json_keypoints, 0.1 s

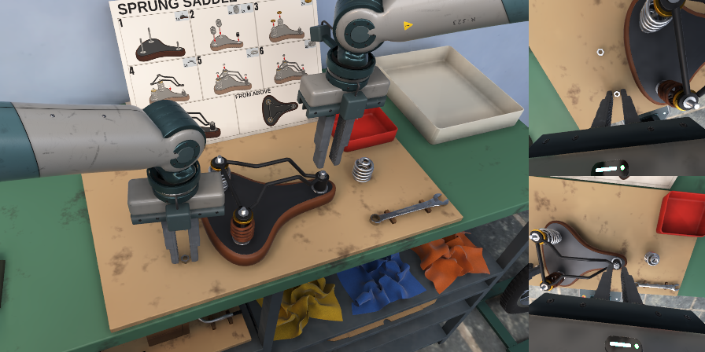R 578 -147 125, 0 0 -100, -6 -100 0, 20. L 530 126 34, 0 -2 -100, -21 -98 2, 20. Base. Camera 109 207 676, 61 -31 -73, -38 -92 8
{"right": {"points": [578.6, -146.9, 245.4, 579.5, -127.2, 125.3, 577.0, -166.9, 125.4]}, "left": {"points": [529.8, 127.9, 153.8, 525.6, 106.2, 34.2, 534.0, 145.1, 33.5]}, "base": [0.0, 0.0, 0.000]}

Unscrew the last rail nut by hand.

{"right": {"points": [578.8, -146.6, 243.5, 586.2, -128.4, 123.5, 570.5, -164.9, 123.5]}, "left": {"points": [528.8, 140.6, 202.1, 521.0, 108.4, 85.0, 537.9, 144.2, 80.8]}, "base": [0.0, 0.1, 0.000]}
